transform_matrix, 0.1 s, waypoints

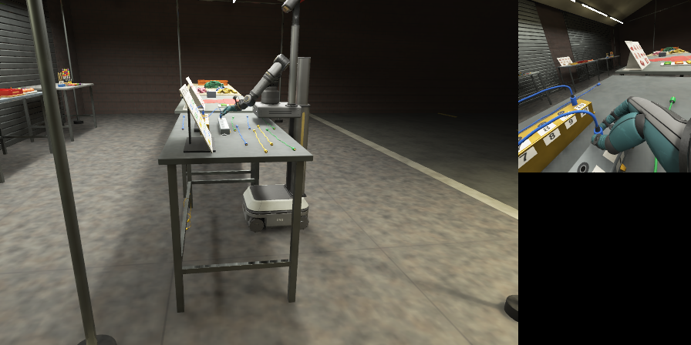R 422 185 883, 78 18 -60, 24 -97 2, 2, tips 13 29 104, 13 50 105, 6 37 52. Base. Camera 526 2427 1203, -15 -94 -31, -99 15 2
matrix: 0.581 0.243 0.776 0.422 0.164 -0.970 0.181 0.185 0.797 0.022 -0.604 0.883; gripper: 0.002; thumb: 0.013 0.029 0.104; index: 0.013 0.050 0.105; middle: 0.006 0.037 0.052
base: 0.000 0.000 0.000

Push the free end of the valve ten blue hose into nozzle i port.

matrix: 0.583 0.244 0.775 0.422 0.164 -0.970 0.182 0.185 0.796 0.021 -0.605 0.881; gripper: 0.000; thumb: 0.014 0.048 0.097; index: 0.016 0.031 0.097
base: 0.000 -0.001 0.000
